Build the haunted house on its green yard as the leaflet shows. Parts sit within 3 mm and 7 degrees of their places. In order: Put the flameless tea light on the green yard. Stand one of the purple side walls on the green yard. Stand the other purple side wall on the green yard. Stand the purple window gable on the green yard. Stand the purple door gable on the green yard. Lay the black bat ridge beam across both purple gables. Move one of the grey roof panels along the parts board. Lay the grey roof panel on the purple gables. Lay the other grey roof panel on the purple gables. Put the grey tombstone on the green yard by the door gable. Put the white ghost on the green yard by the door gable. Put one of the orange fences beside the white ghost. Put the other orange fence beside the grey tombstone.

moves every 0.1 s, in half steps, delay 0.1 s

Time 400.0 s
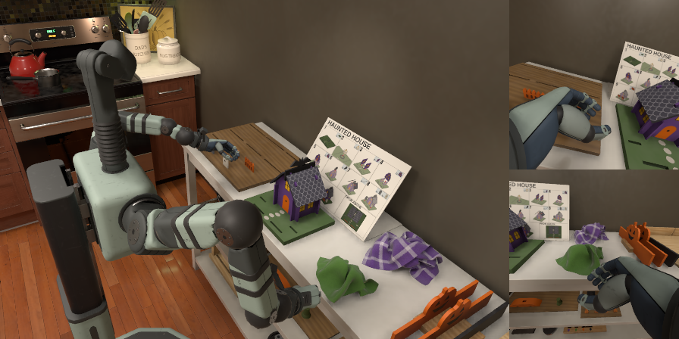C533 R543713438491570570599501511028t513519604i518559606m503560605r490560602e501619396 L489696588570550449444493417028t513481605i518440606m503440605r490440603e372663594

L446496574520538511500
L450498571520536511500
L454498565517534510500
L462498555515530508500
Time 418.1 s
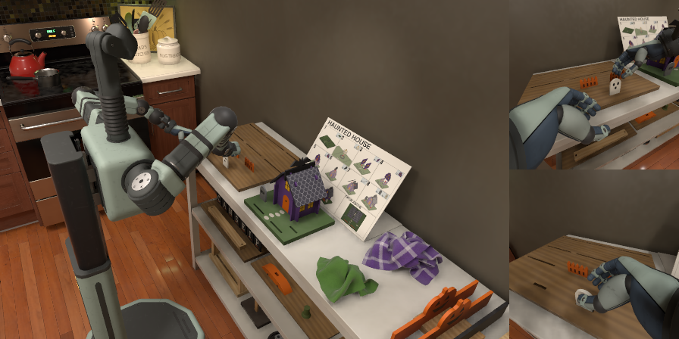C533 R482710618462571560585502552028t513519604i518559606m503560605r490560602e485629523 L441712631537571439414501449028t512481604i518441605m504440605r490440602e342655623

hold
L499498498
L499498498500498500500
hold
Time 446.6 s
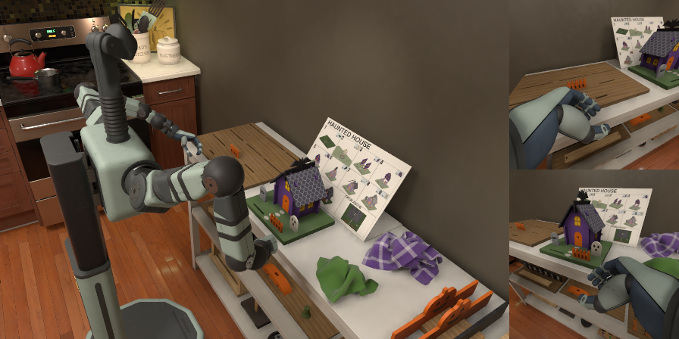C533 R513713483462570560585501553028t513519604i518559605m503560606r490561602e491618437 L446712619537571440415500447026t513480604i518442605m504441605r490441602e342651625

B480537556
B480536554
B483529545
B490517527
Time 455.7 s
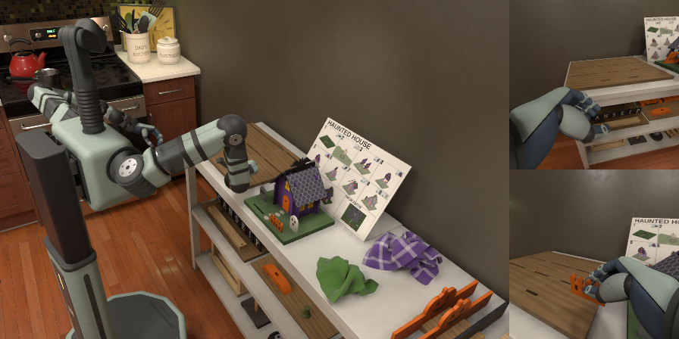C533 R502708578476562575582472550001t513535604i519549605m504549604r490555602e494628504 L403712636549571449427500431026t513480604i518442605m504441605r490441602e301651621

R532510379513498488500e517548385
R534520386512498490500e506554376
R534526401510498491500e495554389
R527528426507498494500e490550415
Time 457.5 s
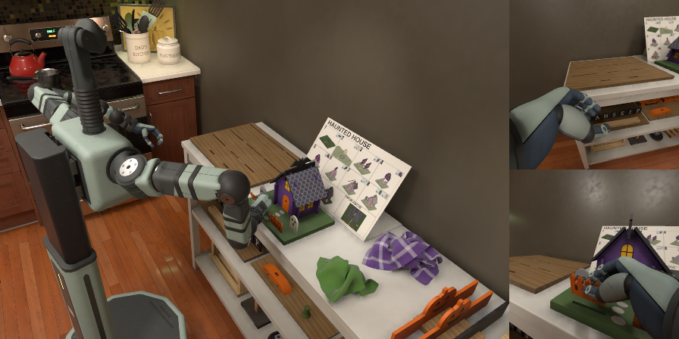C533 R513716543481554582577457546001t513535604i519549605m504549604r490555602e496647465 L403712636549571449427500431026t513480604i518442605m504441605r490441602e302651621

hold
hold
hold
R499500498501500498500
R499504498
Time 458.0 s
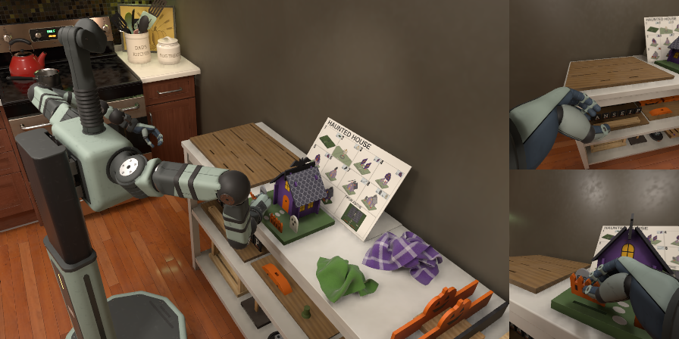C533 R513716543481554582577457547001t513535604i519549605m504549604r490555602e496647465 L403712636549571449427500431026t513480604i518442605m504441605r490441602e302651621

R499508498501500498500
R498510499503500497500
R498510499503500497500
R497510497501500498500
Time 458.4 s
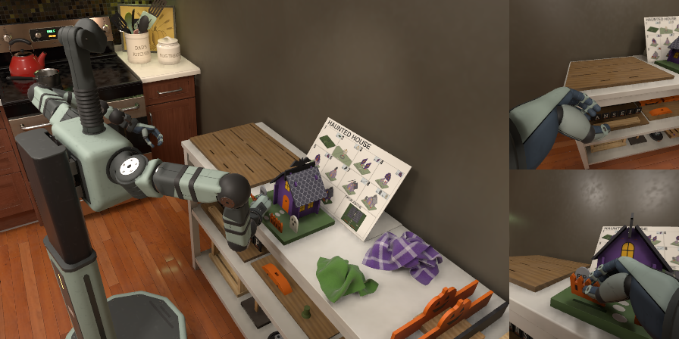C533 R513718543482553583576455546001t513535604i519549605m504549604r490555602e496650465 L403712636549571449427500431026t513480604i518442605m504441605r490441602e302651621

R499508496
R497506497
R495504497
R494502495
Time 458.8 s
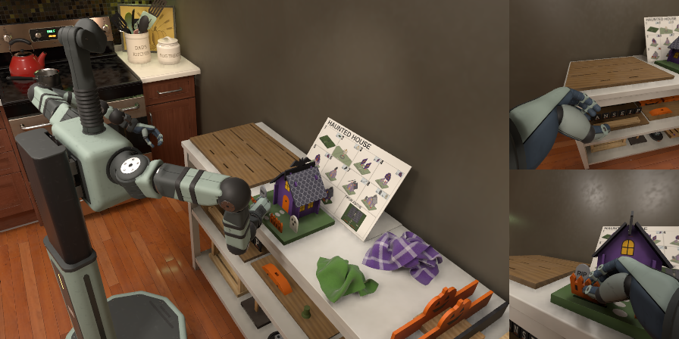C533 R513720543483553583576453546001t513535604i519549605m504549604r490555602e496653465 L403712636549571449427500431026t513480604i518442605m504441605r490441602e302651621

R494502493
R494502495499500502500
R497502497496500507500
R504500499490500515500
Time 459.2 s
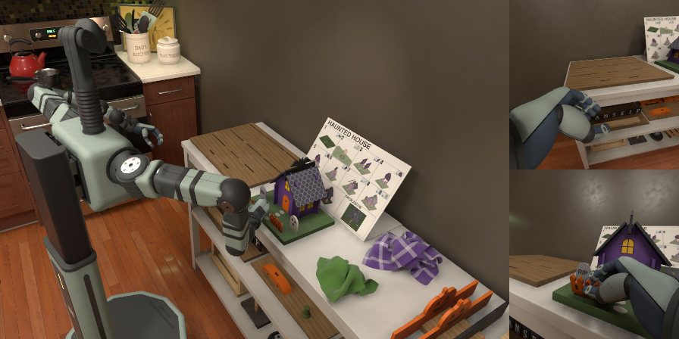C533 R512721542482553583576454546001t513535604i519549605m504549604r490555602e496653465 L403712636549571449427500431026t513480604i518442605m504441605r490441602e302651621

R509498502486500523500
R511498503484500525500
R513498502484500525500
R515498502482500526500
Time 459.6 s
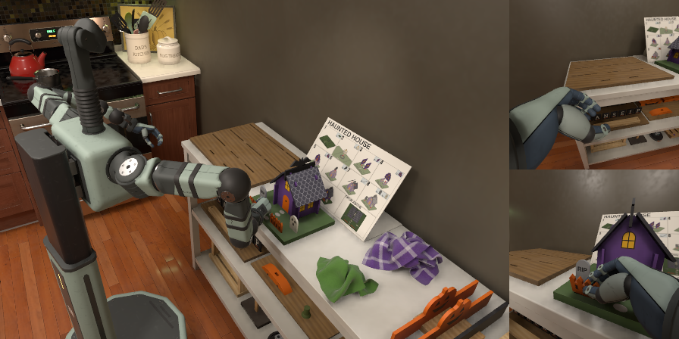C533 R513720543474557578582470549001t513535604i519549605m504550604r490555602e496645468 L403712636549571449427501431026t513480604i518442605m504441605r490441602e301651621

R515498502482500526500
R511498503483502520500
R506500505480502510500
R500500506482500501500
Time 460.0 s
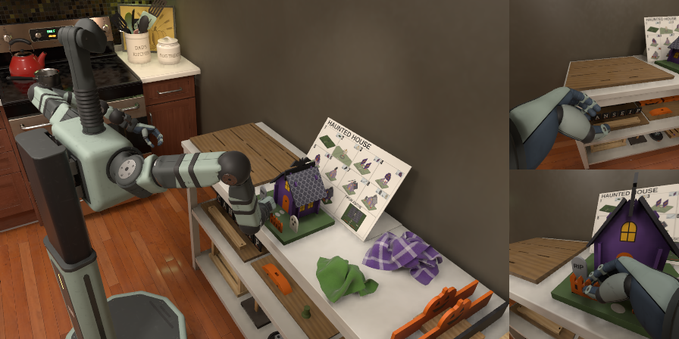C533 R515720543464561570585491551001t513535604i519549605m504549604r490555602e496636474 L403712636549571449427500431026t513480604i518442605m504441605r490441602e302651621

R498502507482500497500
R497506505489500497500
R497508503495500497500
R498508501
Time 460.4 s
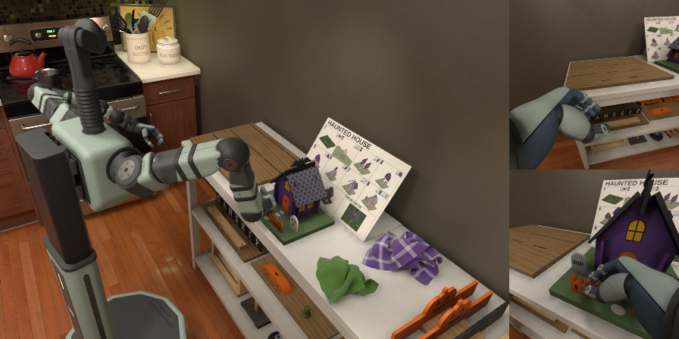C533 R516722544465570563586497552001t513535604i519549605m504549604r490555602e495630480 L403712636549571449427500431026t513480604i518442605m504441605r490441602e301651621

R498506501
R498506501
hold
hold
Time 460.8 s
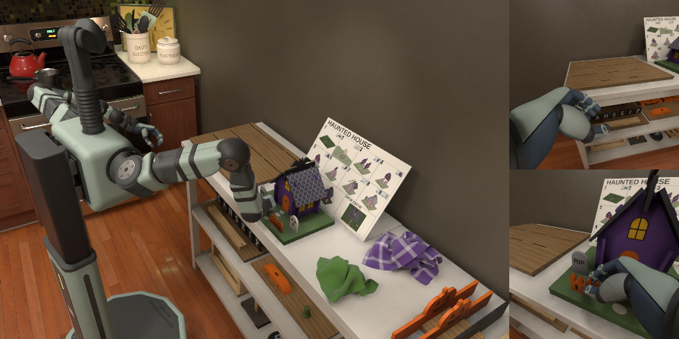C533 R515722545465570562585496552001t513535604i519549605m504549604r490555602e495631480 L403712636549571449427501431026t513480604i518442605m504441605r490441602e302651621

hold
hold
Rt499502499i499495499m500496499
Rt500501500i500499500m500499500
Rt500499500i500501500m500501500
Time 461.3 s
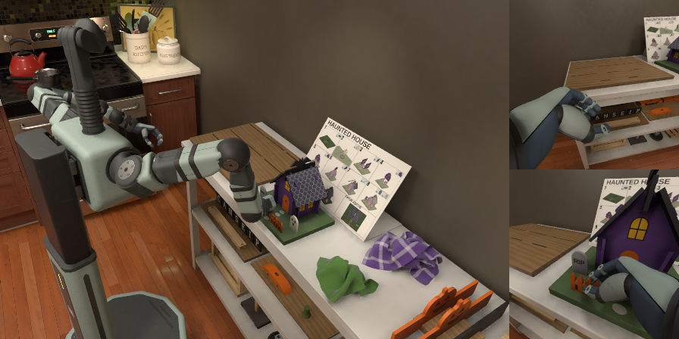C533 R515723545465570562585496552002t513534604i518549605m504549604r490555602e495631480 L403712636549571449427501431026t513480604i518442605m504441605r490441602e302651621

Rr500501500
Ri500501500m500502500r500502500
Rt500500499i500501500r500503500
Rt500497500i500504500m500503500r500506501
Rt499489500i500509500m500507501r499508501
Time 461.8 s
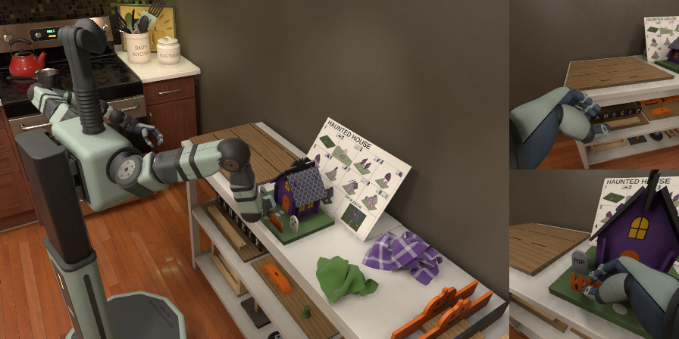C533 R515723545465570562585496552005t514533604i519551605m504551604r490555602e495631480 L403712636549571449427501431026t513480604i518442605m504441605r490441602e302651621

Rt499487500i500509500m500509501r499513501
Ri499506500
Ri499501500m499503500r499512500
Rt500498500m499500500
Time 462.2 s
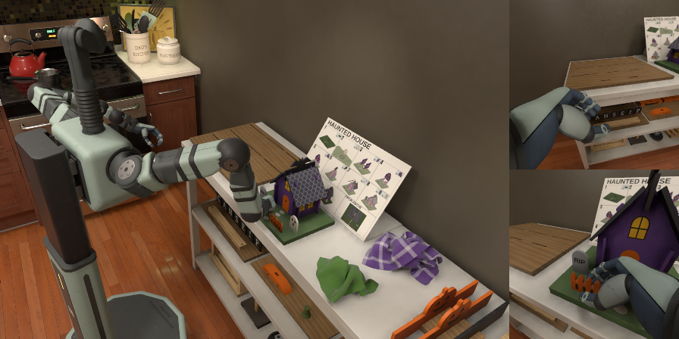C533 R515723545465570562585496552025t513522604i518560605m504559605r490564602e495631480 L403712636549571449427501431026t513480604i518442605m504441605r490441602e302651621

R499500498r499506500
R501492496m500499500
R500480494r499501500
R501458489r500496500
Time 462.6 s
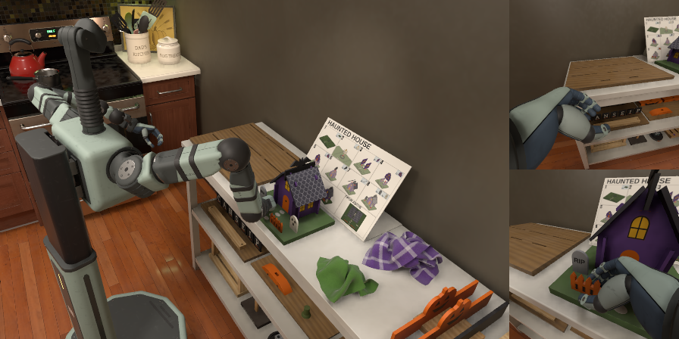C533 R515723545465570562585497552026t512520604i518559605m503559605r489571602e495631480 L403712636549571449427500431026t513480604i518442605m504441605r490441602e301651621

R499440482r500493500
R492426465r500493500
R483418449r500494500
R475412428r500496500
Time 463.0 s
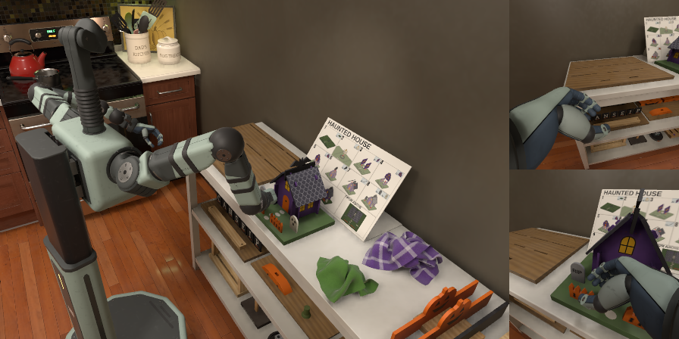C533 R515711541465570562585496552026t512520604i518559605m503559605r489565602e490621477 L403712636549571449427500431026t513480604i518442605m504441605r490441602e301651621

R469414415r500496500e439426499
R466422416r500497500e451438531
R469434428e463454538
R476452446e472470518
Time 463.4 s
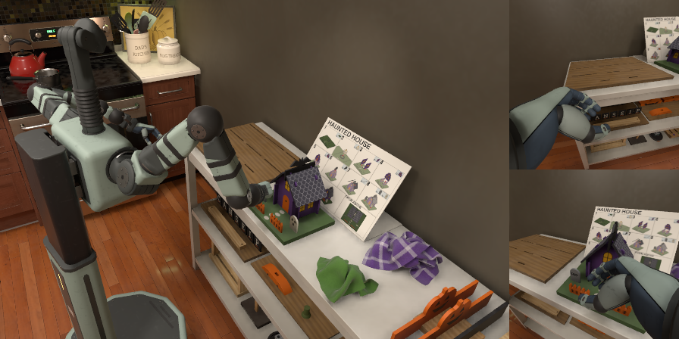C533 R510693524466570563586496551026t512520604i518559605m503559605r489561602e477605477 L403712636549571449427501431026t513480604i518442605m504441605r490441602e301651621

R484470465r500499500
R491486482
hold
hold
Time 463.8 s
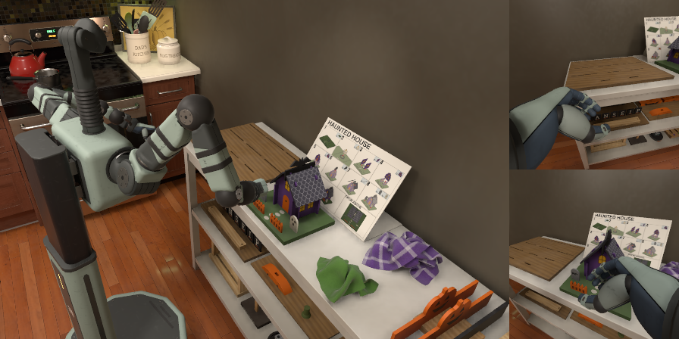C533 R506686517466570563586496551026t512520604i518559605m503559605r489559602e472601478 L403712636549571449427501431026t513480604i518442605m504441605r490441602e302651621

hold
hold
hold
hold
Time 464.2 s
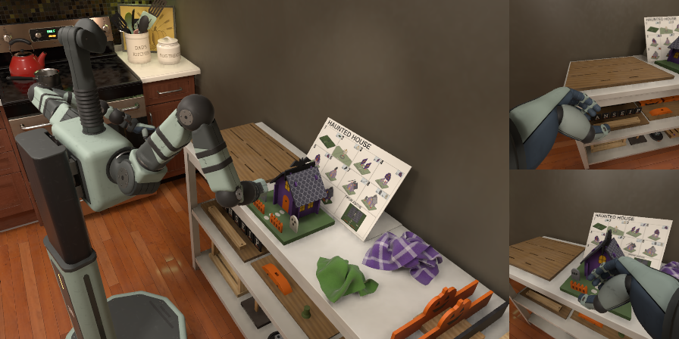C533 R506686517465570562586496552026t512520604i518559605m503559605r489559602e472601478 L403712636549571449427500431026t513480604i518442605m504441605r490441602e302651621

hold
hold
hold
hold
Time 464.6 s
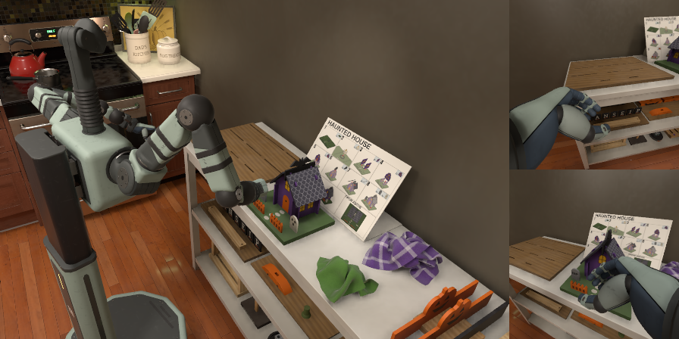C533 R506686517465570562586496552026t512520604i518559605m503559605r489559602e472601478 L403712636549571449427500431026t513480604i518442605m504441605r490441602e302651621

hold
hold
hold
hold
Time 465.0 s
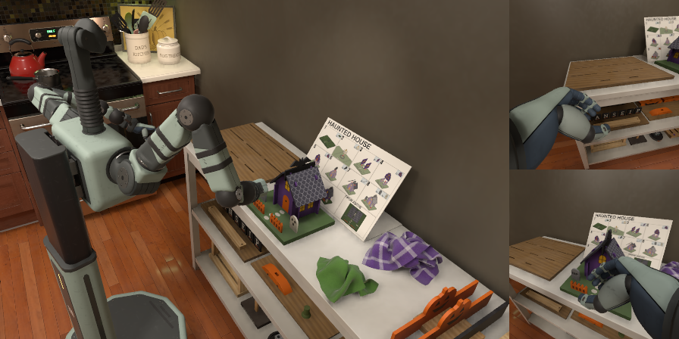C533 R506686517465570562586496552026t512520604i518559605m503559605r489559602e472601478 L403712636549571449427500431026t513480604i518442605m504441605r490441602e302651621

done
